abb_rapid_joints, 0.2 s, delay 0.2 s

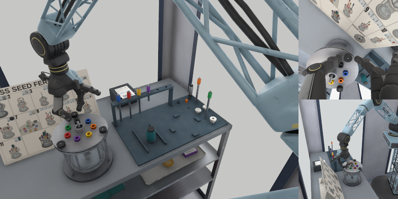R joints -32 47 12 85 -14 49 82, 658 482 201, 3 -2 -100, 84 -54 4, 37, tips 0 -31 176, 30 125 157, 0 29 178, -30 125 157. Torso joints 647. Camera 2 285 690, 81 -12 -58, -16 -99 -1
MoveAbsJ [-32.0,46.9,11.7,85.0,-14.0,49.2,82.2], vmax, fine, tool0;
g_MoveTo 36.9;
Set_thumb [0.0,-31.3,176.2];
Set_index [30.3,124.5,157.1];
Set_middle [0.0,28.9,178.4];
Set_ring [-30.3,124.5,157.0];
Set_torso [646.6];

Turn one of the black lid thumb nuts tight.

MoveAbsJ [-32.0,47.1,11.6,85.0,-14.0,49.0,82.3], vmax, fine, tool0;
g_MoveTo 24.8;
Set_thumb [0.0,-23.3,176.2];
Set_index [30.3,124.0,157.2];
Set_middle [0.0,20.9,178.4];
Set_ring [-30.3,124.3,157.4];
